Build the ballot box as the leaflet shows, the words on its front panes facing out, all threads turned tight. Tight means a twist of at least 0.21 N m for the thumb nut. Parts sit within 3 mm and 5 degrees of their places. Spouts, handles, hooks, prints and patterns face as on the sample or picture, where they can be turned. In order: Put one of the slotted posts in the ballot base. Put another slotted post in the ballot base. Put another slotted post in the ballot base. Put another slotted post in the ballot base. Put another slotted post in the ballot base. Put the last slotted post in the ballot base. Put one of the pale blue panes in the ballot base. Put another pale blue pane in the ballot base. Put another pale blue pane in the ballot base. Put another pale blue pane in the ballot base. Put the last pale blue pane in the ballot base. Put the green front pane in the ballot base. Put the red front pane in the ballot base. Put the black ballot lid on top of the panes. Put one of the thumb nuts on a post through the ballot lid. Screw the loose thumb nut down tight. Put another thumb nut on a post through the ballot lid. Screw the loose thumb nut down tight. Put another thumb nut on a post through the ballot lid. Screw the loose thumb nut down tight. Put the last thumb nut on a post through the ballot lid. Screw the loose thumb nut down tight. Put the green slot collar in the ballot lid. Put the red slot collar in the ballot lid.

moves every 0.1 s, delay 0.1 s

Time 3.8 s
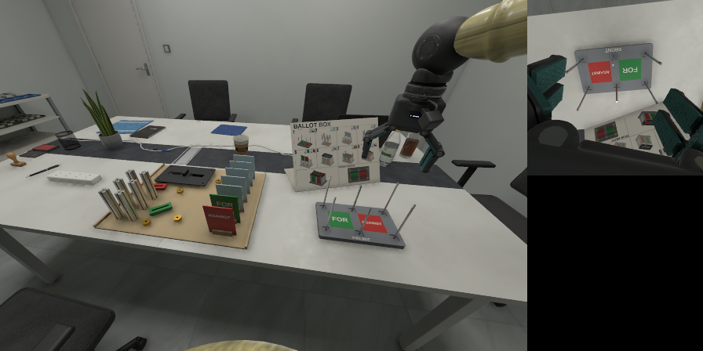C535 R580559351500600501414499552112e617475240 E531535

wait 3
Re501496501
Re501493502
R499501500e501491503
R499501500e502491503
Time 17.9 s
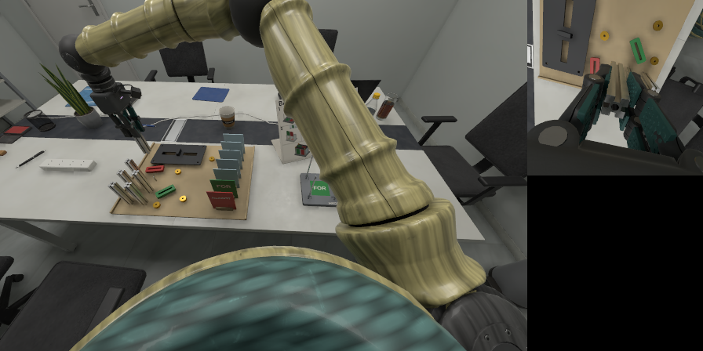C551 R393600386499600501494501400021e506515356 E485551

R554495501e550482509
R554499501e549485507
R555501501e549487505
R555501501e550489504
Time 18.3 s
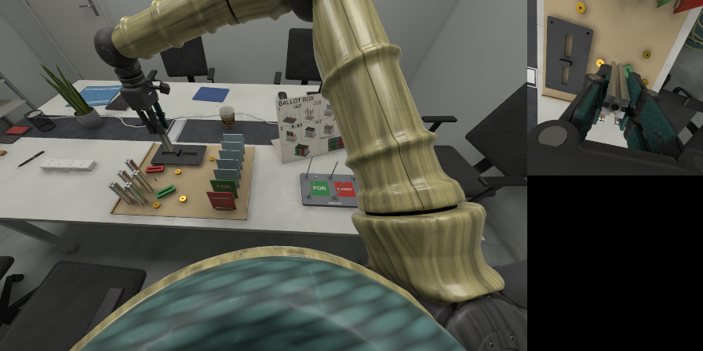C551 R416599386499600501494501400021e529507359 E485551

R555500501e550490502
R555500501e550491500
R554500500e549493499
R554501501e549495497
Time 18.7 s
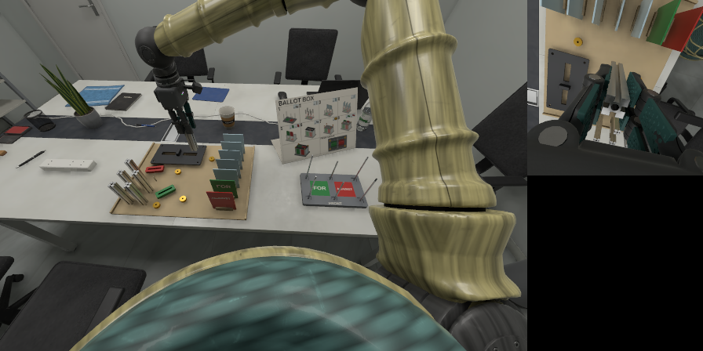C551 R440599386499600501494501400021e551503359 E485551

R554500501e549496495
R554500500e550498494
R554500501e549499493
R554501501e549501491
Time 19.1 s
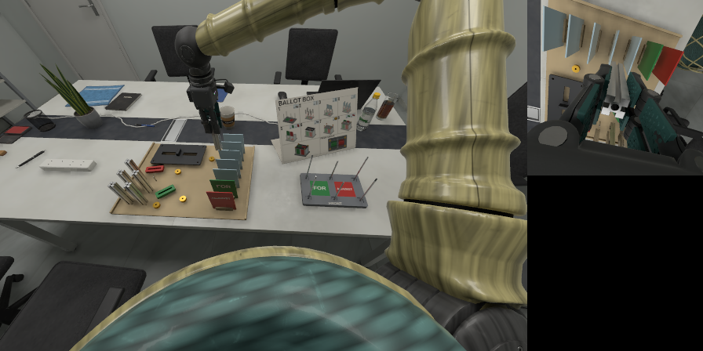C551 R463599386499600501494501400021e573502356 E485551

R554500501e549502489
R554500500e549504487
R553500500500499499500e548505485
R553500501e548507484
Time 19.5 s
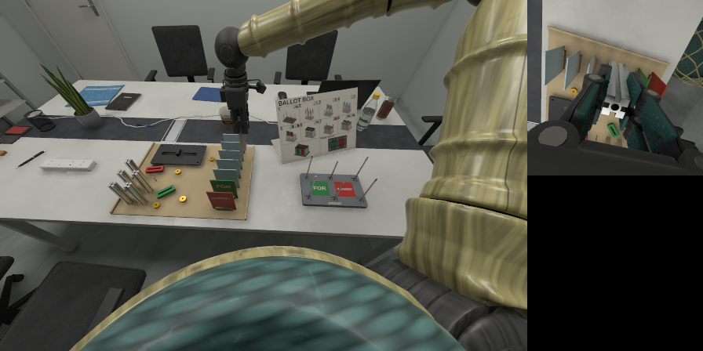C551 R487599386499600501494501400021e595503350 E485551

R553500501e548509483
R553500501e548510481
R554500501e548513479
R554499501e547515477
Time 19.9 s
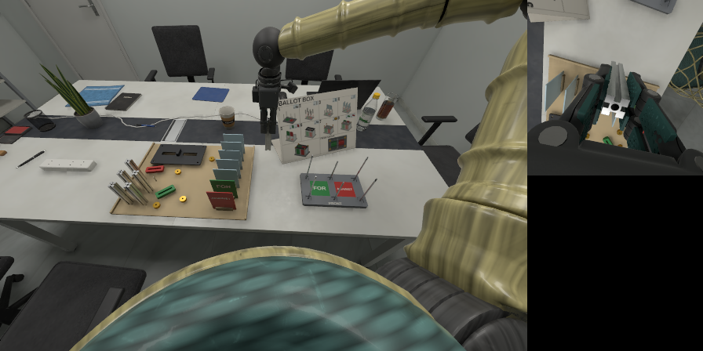C551 R510599387500600501495501400021e617509342 E485551

R554500500e546517475
R553500501e544518474
R552500501e542521474
R550499501e540522474
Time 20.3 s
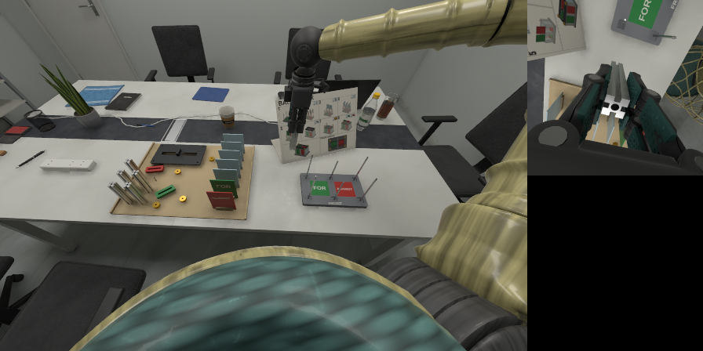C551 R534599387500600501495501400021e637517330 E485551

R542501501e532520478
R532503500e523517484
R519507500
R508508500
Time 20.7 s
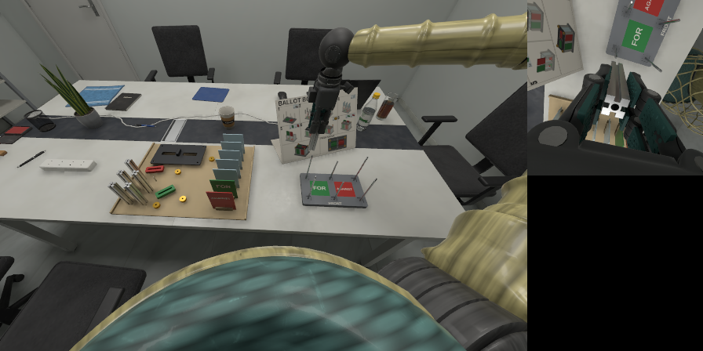C551 R548601387500600501494501400021e648525323 E485551

R501506500
hold
hold
R500499500
hold
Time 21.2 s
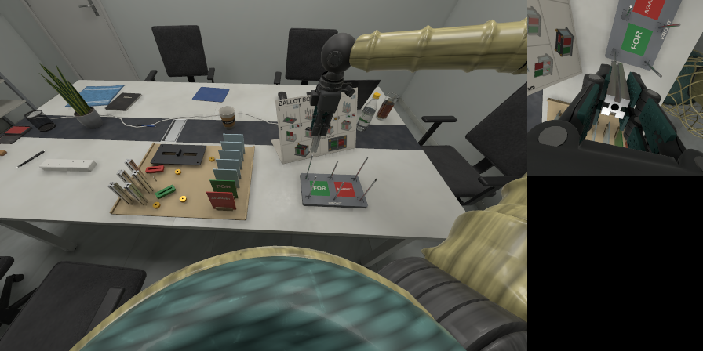C551 R549603387500600501494501400021e648525323 E485551

hold
R498500500
R497499500
R498499500
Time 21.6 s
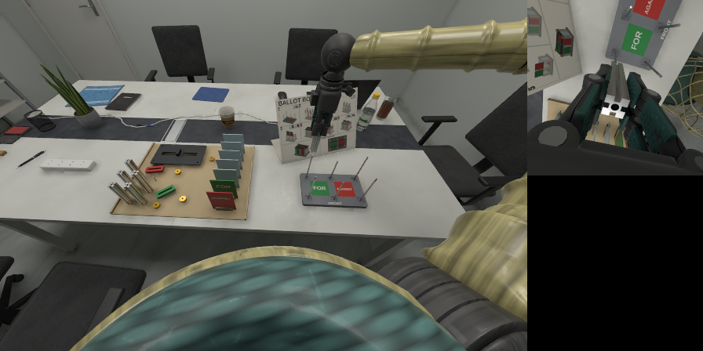C551 R549603387500600501494501400021e648525323 E485551

hold
hold
R501504500
R502508499
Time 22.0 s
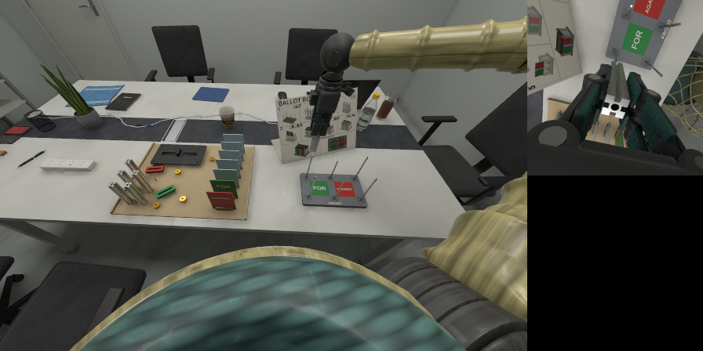C551 R549603387500600501494501400021e648525323 E485551

R502512499501501500500
R502514500
R501512500
R500509500
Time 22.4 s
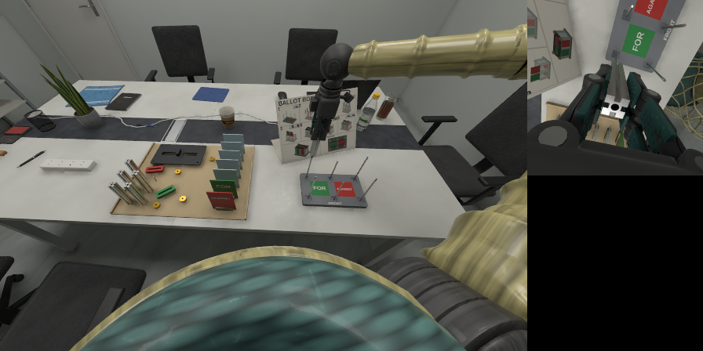C551 R550609387500600502494502400021e649527323 E485551

hold
hold
hold
hold
R500505499
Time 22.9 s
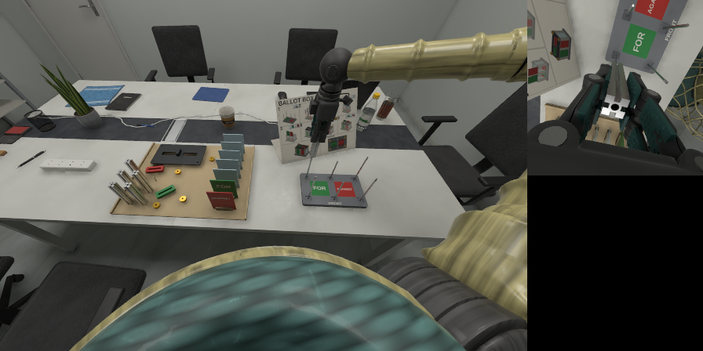C551 R550610387500600502494502400021e649527324 E485551

R500511499
R499518500e502509504
R499524500
R500527500
